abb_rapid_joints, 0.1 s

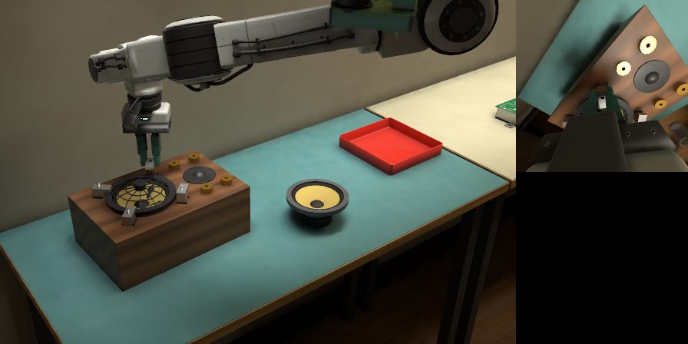R joints -22 81 110 62 -92 -68 31, 895 -119 964, 0 0 -100, -95 -30 0, 17. Torso joints 576. Base. Camera 329 967 1650, 25 -82 -51, -96 -29 0
MoveAbsJ [-21.7,81.5,110.2,61.7,-91.9,-68.2,31.2], vmax, fine, tool0;
g_MoveTo 17.2;
Set_torso [575.9];
Set_base [0.0,0.0,0.0];

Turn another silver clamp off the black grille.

MoveAbsJ [-21.7,81.6,110.6,61.4,-92.4,-68.0,5.9], vmax, fine, tool0;
g_MoveTo 9.2;
Set_torso [577.0];
Set_base [0.1,-0.1,0.0];
